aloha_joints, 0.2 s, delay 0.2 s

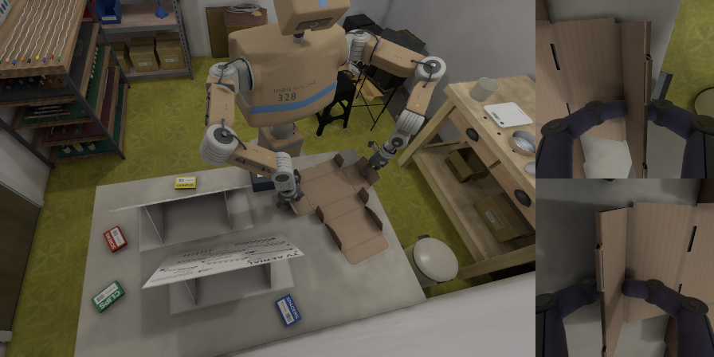R joints 96 29 -115 98 -52 7 71, 403 -164 12, 1 27 -96, 3 96 27, 0, tips 0 -12 129, 0 4 130. L joints 97 31 -117 93 -53 11 61, 418 194 12, -1 -26 -97, 3 96 -26, 0, tips 0 12 129, 0 -5 130. Torso joints 510. Base. Camera 757 -509 973, -44 27 -85, 44 90 6
[1.694, 0.545, -2.040, 1.620, -0.917, 0.197, 1.068, 0.00, 0.000, 0.012, 0.129, 0.000, -0.005, 0.130, 1.682, 0.513, -2.014, 1.708, -0.907, 0.116, 1.236, 0.00, 0.000, -0.012, 0.129, 0.000, 0.004, 0.130, 0.510, 0.000, 0.000, 0.000]

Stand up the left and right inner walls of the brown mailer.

[1.708, 0.540, -2.039, 1.626, -0.935, 0.199, 1.078, 0.00, 0.000, 0.005, 0.125, 0.000, 0.010, 0.121, 1.698, 0.502, -2.012, 1.711, -0.930, 0.119, 1.249, 0.00, 0.000, -0.005, 0.125, 0.000, -0.010, 0.121, 0.510, 0.000, 0.000, 0.000]
